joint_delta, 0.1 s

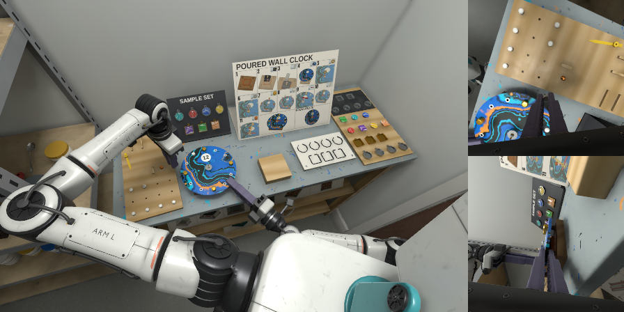R joints 48 0 -104 92 -55 -35 15, 336 309 42, 39 92 0, 0 0 -100, 6. L joints 50 103 -52 109 -82 86 -13, 315 518 77, -1 -1 -100, 38 92 -1, 11. Torso joints 347. Base. Camera 23 207 744, 51 16 -85, 36 -93 4

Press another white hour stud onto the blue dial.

R500499500499499500500494 L497428545496463546556489 B500500500
